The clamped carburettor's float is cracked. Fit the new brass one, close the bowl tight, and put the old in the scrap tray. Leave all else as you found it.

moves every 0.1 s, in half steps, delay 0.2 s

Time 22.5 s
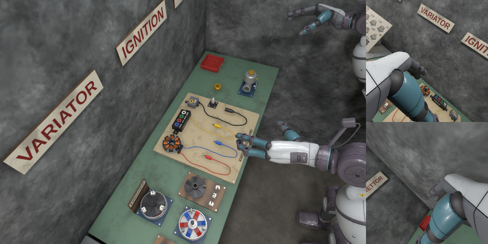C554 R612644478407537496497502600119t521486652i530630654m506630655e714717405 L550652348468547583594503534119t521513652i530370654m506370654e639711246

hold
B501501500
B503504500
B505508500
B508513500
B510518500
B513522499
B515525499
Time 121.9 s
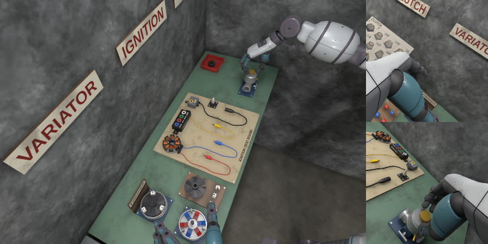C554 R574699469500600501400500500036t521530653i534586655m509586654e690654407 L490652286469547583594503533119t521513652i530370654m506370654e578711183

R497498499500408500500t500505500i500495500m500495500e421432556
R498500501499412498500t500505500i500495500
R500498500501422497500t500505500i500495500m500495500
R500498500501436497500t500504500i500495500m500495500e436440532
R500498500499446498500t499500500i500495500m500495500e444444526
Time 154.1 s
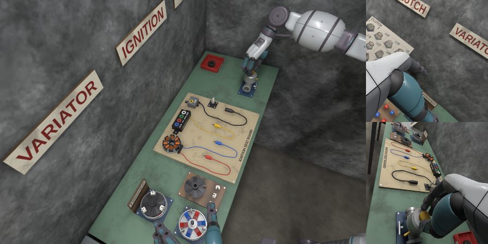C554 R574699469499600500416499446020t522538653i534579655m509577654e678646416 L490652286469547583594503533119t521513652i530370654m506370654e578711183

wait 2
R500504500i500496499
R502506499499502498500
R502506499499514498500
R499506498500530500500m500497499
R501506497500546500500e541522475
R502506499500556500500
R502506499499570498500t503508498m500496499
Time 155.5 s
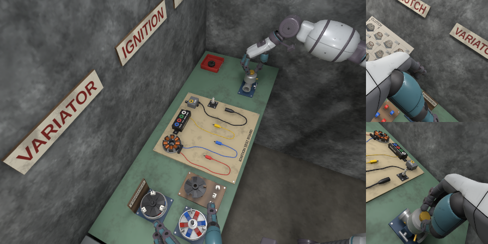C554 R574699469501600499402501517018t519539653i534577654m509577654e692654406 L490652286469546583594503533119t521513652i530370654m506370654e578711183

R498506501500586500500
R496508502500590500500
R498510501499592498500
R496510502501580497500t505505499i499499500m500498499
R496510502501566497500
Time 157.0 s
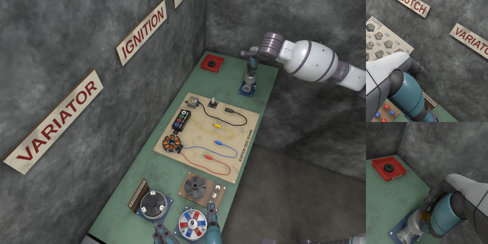C554 R573698469500600500512500599019t522537653i534576654m509577654e676669403 L490652286469547583594503533119t521513652i530370654m506370654e578711183

Rt501515496i499496499
R499502503
Rt501512497m499494498
R501504502500502500500t500504499i500499499m500498499
R502506504t500499500i500501500m500501500
hold
R501504502500496500500i500502500m500501500
R501502502500474500500t501500500m500501500
R501502502500446500500t500498500i500504500m500504500
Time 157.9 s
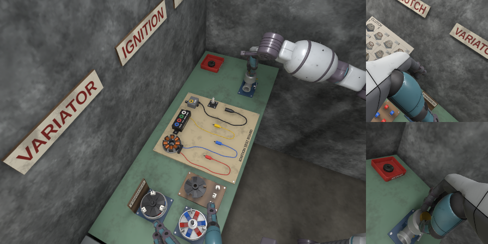C554 R573698469500600500513500599021t522535653i534577654m509578654e676670403 L490652286469547583594503533119t521513652i530370654m506370654e578711183

R503500501501422502500t500494500i500507501m500508500e568480486
R504498500501410502500t499494499m500507500
R504496500502404504500i500504500
R501496502502406504500t499500500i500502500m500501500
R501496502502410504500
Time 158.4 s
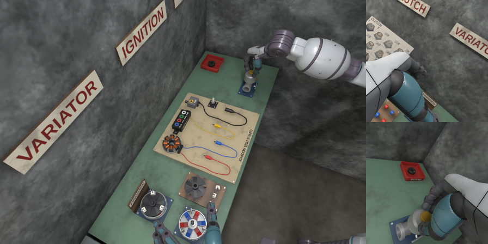C554 R573699469501600499463501593033t522530653i534583655m509585654e688666401 L490652286469547583594503533119t521513652i530370654m506370654e578712183

R502496504502414504500
R502498504500418504500
R501500502499418503500
R499498503501418502500t500502500i500498500m500498500
R499500503501416502500t500505500i500495500m500495500
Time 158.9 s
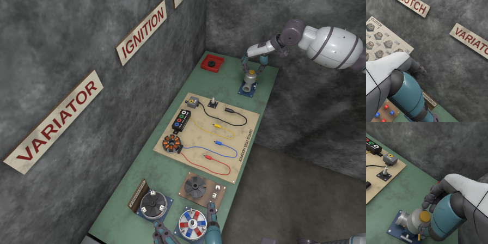C554 R574699469501600501407500537035t521530653i534585655m509586654e695657403 L490652286469546583594503533119t521513652i530370654m506370654e578711183

R498500501500412500500t500505500i500495500
R498500501500418500500t500505500i500495500m500495500
R498498501500432500500t500504500i500495500m500495500e443456542
R500498500497458499500t500504500i500495500m500495500
R501496502499482498500t500499500i499500500m500495500
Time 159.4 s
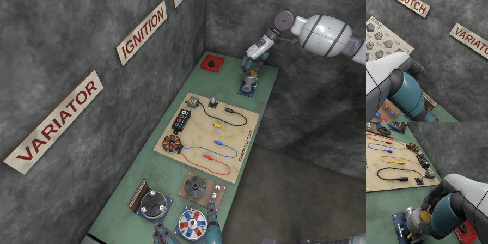C554 R574699469500600501407500463025t522535653i534580655m509581654e683649413 L490652286469547583594503534119t521513652i530370654m506370654e578711183

Rm500495500
R500500500500500500500t500504499i499495499m500499500
Rt501512497i499491498m499496498
R502504499t502524493i499486496m499491495
R503506496500502500500t504536486i497481493m499484492
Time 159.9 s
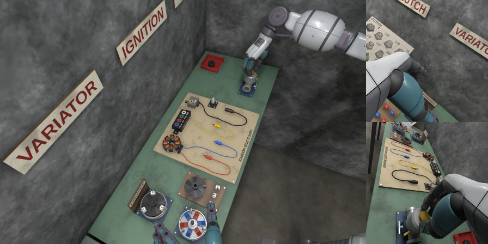C554 R574699469500600500416500446021t522536653i533579655m509576655e678645416 L490652286469547583594503533119t521513652i530370654m506370654e578711183

R503506496500514500500t504537485i497479492m499484492
R501506497499528498500m499483492
R501508497497544499500
R502510499498554501500t505529489i497485495m499484492
R503512501498568501500t505524490m499486493
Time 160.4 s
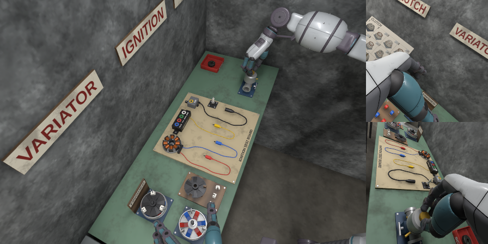C554 R574698469500600500411500455012t520542652i534574654m509575654e681647414 L490652286469547583594503533119t521513652i530370654m506370654e578711183

R503512501497580499500t507525490
R503512501497586499500t508526489i498489496e545538457
R502512504500586500500e527558454
R502512504500588500500t511526488i498490495m499483492e512558459
R502512504497588499500
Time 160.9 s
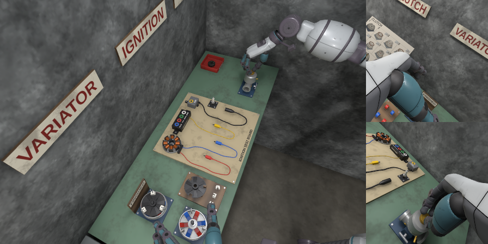C554 R573698468501600500401501516003t514548650i533568653m509576654e692654406 L490652286469546583594503533119t521513652i530370654m506370654e578711183

R503512505497582499500t514527488
R500502504500486500500e501496502 L500502504
hold
hold
hold
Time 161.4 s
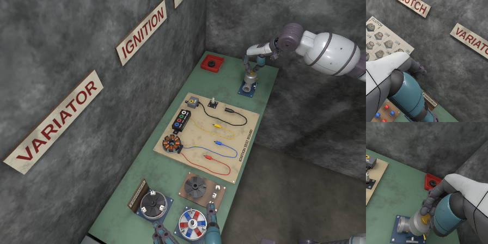C554 R573698468500600500423501564000t508550649i534565651m509577654e693663400 L490652286469547583594502533119t521513652i530370654m506370654e578711183

hold
R498500501500500500500
hold
hold
hold
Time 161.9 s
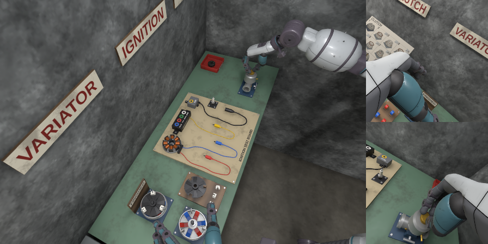C554 R573698468500600500415500552001t511550649i534567652m508576655e694661401 L490652286469547583594503533119t521513652i530370654m506370654e578711183

R500500500500500500500
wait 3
Rt513525489i497490496m499482491
R498502501500502500500t512519493i497494498m500486493
R498502501500504500500t511498501i500509502m500501498
R499504503t508475504i500525503m501517500
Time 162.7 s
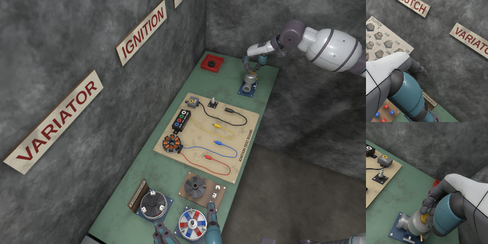C554 R573698468500600499414500552001t511550649i534567652m508576654e694661401 L490652286469547583594503533119t521513652i530370654m506370654e578711183

R499500503t507467504i501529503m501522500
R500486500t507465503i500524501m500520501
R501462497t504482500i499511500m500509500
R505436488506504503500t502496500i499504500m500502500
R512426475513510507500t499503500
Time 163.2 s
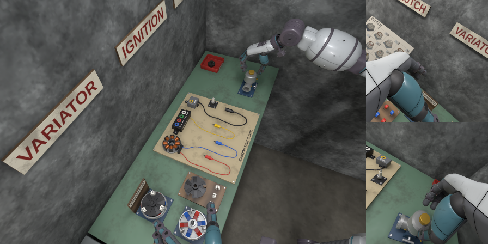C554 R573696468500600500415500553060t521517653i534597655m509598654e693661401 L490652286469547583594503533119t521513652i530370654m506370654e578711183

R521428459524524514500
R528438446532536521500
R530448443536536524500
R526456447534532520500
R518468458525526516500
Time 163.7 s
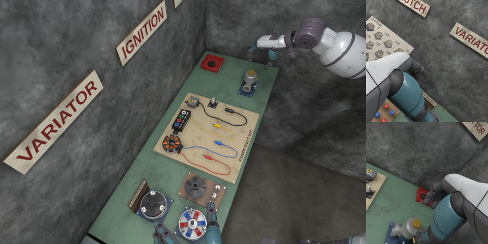C554 R577678460489597520428478566061t521518653i533599655m509599654e700668393 L490652286469547583594503533119t521513652i530370654m506370654e578711183

R510480472517518511500
R504492486
R503498496503502501500
hold
R500500500
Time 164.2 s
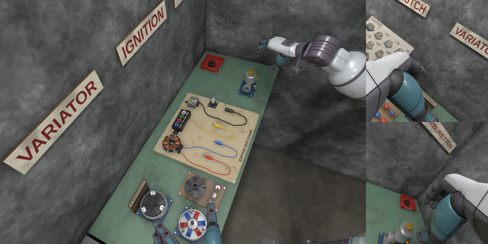C554 R580670453483591538443459571061t521518653i533599655m509599654e702681378 L490652286469547583594503533119t521513652i530370654m506370654e578711183

hold
hold
hold
hold
hold
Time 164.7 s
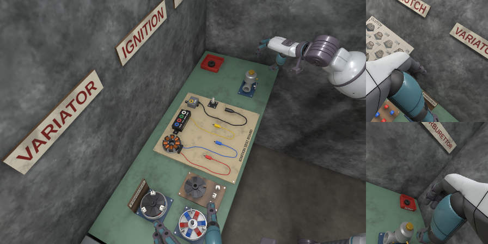C554 R580670453483591538443459571061t521518653i533599655m509599654e702681378 L490652286469547583594503533119t521513652i530370654m506370654e578711183

hold
hold
hold
hold
hold
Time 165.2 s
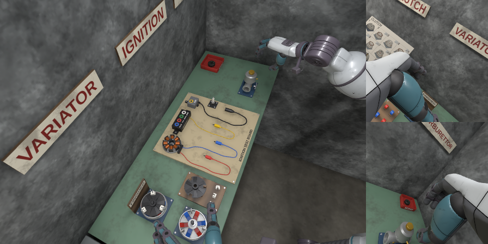C554 R580670453483591538443459571061t521518653i533599655m509599654e702681378 L490652286469547583594503533119t521513652i530370654m506370654e578711183

done
